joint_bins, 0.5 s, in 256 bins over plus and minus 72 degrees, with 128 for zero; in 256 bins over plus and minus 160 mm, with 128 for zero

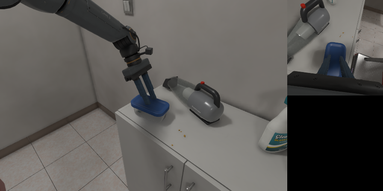R joints -15 32 92 -30 60 108, 704 53 89, 9 -42 -90, -97 -22 0, 36. Torso joints 526. Camera 289 -391 519, 54 63 -56, 74 -67 -4

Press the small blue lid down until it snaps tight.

128 127 127 129 130 127 152 128
